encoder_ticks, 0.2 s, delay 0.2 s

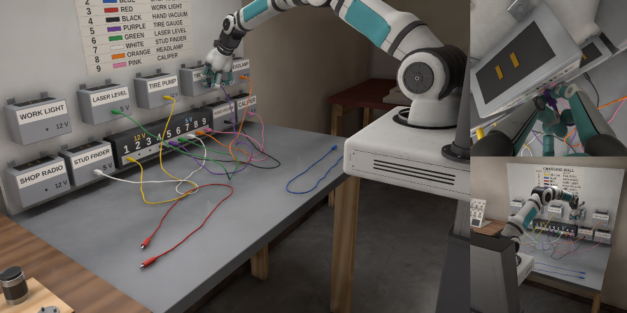R joints 13 50 60 13 37 158, 874 -154 244, 56 0 -83, -83 -1 -56, 39, tips 0 28 99, 11 3 144, 16 22 109, -16 22 108, -14 3 146. Torso joints 752. Base. Camera -159 949 526, 60 -71 -36, -78 -63 -5
2196,2620,2727,2191,2471,3850,39,0,28,99,11,3,144,16,22,109,-16,22,108,-14,3,146,752,0,0,2048

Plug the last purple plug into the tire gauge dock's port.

2196,2629,2719,2191,2466,3850,39,0,28,100,1,-1,140,16,22,109,-16,22,108,-2,0,141,752,0,0,2048
